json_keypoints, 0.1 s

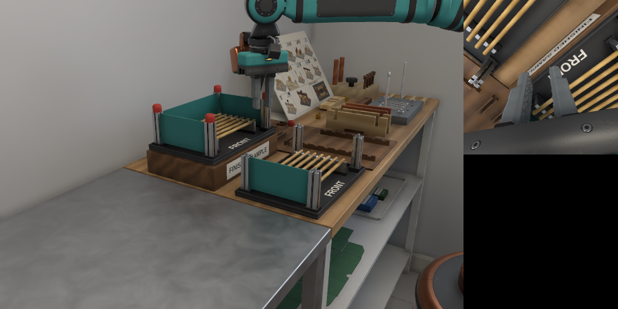R 554 535 179, 0 0 -100, 32 95 0, 22. Base. Camera -117 1295 439, 67 -65 -36, -70 -71 -1
{"arm": {"points": [554.4, 534.5, 298.5, 547.4, 515.0, 178.5, 560.9, 554.6, 178.6]}, "base": [0.0, 0.0, 0.000]}

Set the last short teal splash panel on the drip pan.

{"arm": {"points": [612.3, 490.9, 314.9, 601.4, 473.1, 194.8, 622.6, 509.2, 194.9]}}
